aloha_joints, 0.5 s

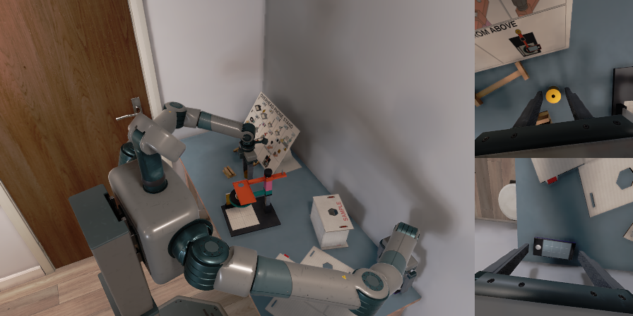R joints 73 41 -87 62 -101 71 -146, 746 -416 42, 10 -2 -99, 21 98 0, 128. L joints 70 50 -90 88 77 -74 -155, 625 364 22, 0 0 -100, -26 -97 0, 58. Torso joints 728. Base. Camera -147 -739 1317, 41 63 -66, 83 -56 -2
[1.225, 0.873, -1.575, 1.543, 1.344, -1.294, -2.698, 0.45, 1.273, 0.721, -1.517, 1.076, -1.757, 1.247, -2.554, 1.00, 0.728, 0.000, 0.000, 0.000]

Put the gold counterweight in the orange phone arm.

[1.223, 0.872, -1.575, 1.539, 1.344, -1.292, -2.700, 0.23, 1.273, 0.721, -1.517, 1.076, -1.757, 1.247, -2.554, 1.00, 0.728, 0.000, 0.000, 0.000]
